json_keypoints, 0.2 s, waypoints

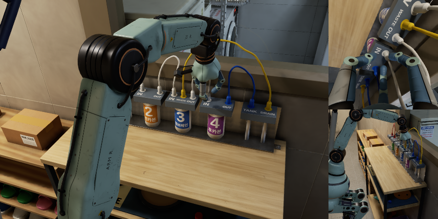R 561 -124 197, 28 -1 -96, 96 0 28, 32, tips 0 -26 148, 20 11 147, -20 12 146. Base. Camera -277 -303 718, 76 31 -57, 34 -94 -5
{"arm": {"points": [526.8, -123.2, 311.8, 535.5, -124.0, 189.3, 585.6, -124.0, 203.9], "thumb": [0.0, -26.3, 147.5], "index": [19.7, 11.4, 146.9], "middle": [-19.8, 12.0, 146.2]}, "base": [0.0, 0.0, 0.000]}

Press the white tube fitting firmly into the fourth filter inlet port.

{"arm": {"points": [448.4, -125.0, 333.6, 457.9, -126.5, 211.3, 506.7, -126.4, 225.7], "thumb": [0.0, -23.4, 146.5], "index": [20.4, 12.1, 146.1], "middle": [-20.4, 12.3, 146.5]}, "base": [-0.7, -0.2, -0.001]}
